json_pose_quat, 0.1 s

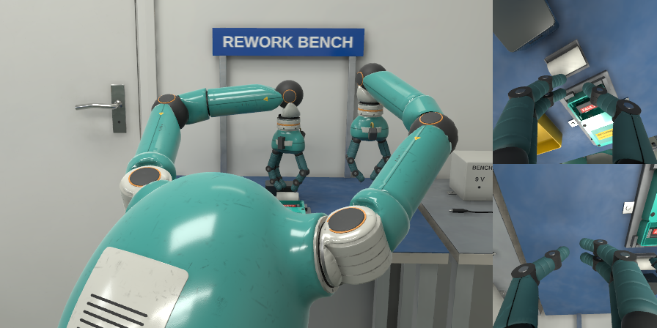R 603 -33 913, 1 1 -100, -55 84 0, 14, tips 0 -16 145, 12 15 147, -12 15 147. L 560 167 863, 0 -1 -100, 2 -100 1, 22, tips 0 20 145, 12 -20 147, -12 -20 147. Base. Camera -773 -641 1309, 79 56 -24, 58 -82 0
{"right": {"position": [0.603, -0.033, 0.913], "rotation": [0.004, -0.284, 0.959, 0.002], "gripper": 0.014, "thumb": [0.000, -0.016, 0.145], "index": [0.012, 0.015, 0.147], "middle": [-0.012, 0.015, 0.147]}, "left": {"position": [0.560, 0.167, 0.863], "rotation": [0.003, 1.000, 0.011, 0.002], "gripper": 0.022, "thumb": [0.000, 0.020, 0.145], "index": [0.012, -0.020, 0.147], "middle": [-0.012, -0.020, 0.147]}, "base": [0.000, 0.000, 0.000]}

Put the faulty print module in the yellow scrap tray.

{"right": {"gripper": 0.015, "thumb": [0.000, -0.017, 0.145]}, "left": {"position": [0.553, 0.161, 0.864], "rotation": [0.003, 0.997, -0.071, 0.002], "gripper": 0.013, "thumb": [0.000, 0.018, 0.145], "index": [0.012, -0.018, 0.147], "middle": [-0.012, -0.018, 0.147]}}
